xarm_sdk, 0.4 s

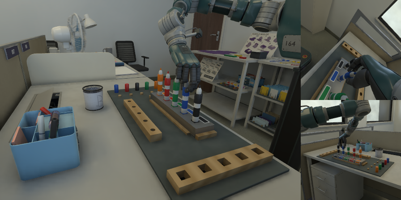R 502 -74 132, 0 0 -100, 1 100 0, 17, tips 12 32 126, 22 63 124, 3 64 123, -10 40 66, -21 39 59. Base. Camera 841 393 304, -38 -85 -36, -92 40 3
arm.set_servo_cartesian([502.4, -73.7, 131.7, -179.9, 0.2, 179.7])
arm.set_gripper_position(150)
arm.move_thumb(12.5, 31.6, 125.6)
arm.move_index(22.2, 63.0, 124.0)
arm.move_middle(3.5, 64.0, 123.2)
arm.move_ring(-9.8, 39.9, 65.9)
arm.move_little(-21.2, 38.7, 59.4)
base.move(0.0, 0.0, 0.0)

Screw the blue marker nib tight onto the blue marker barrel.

arm.set_servo_cartesian([502.7, -72.9, 131.5, -179.9, -0.1, 199.6])
arm.set_gripper_position(217)
arm.move_thumb(13.1, 26.4, 125.2)
arm.move_index(22.3, 68.4, 124.2)
arm.move_middle(3.5, 69.3, 123.4)
arm.move_ring(-9.9, 40.0, 65.3)
arm.move_little(-21.0, 39.1, 59.3)
base.move(-0.1, -0.2, 0.0)
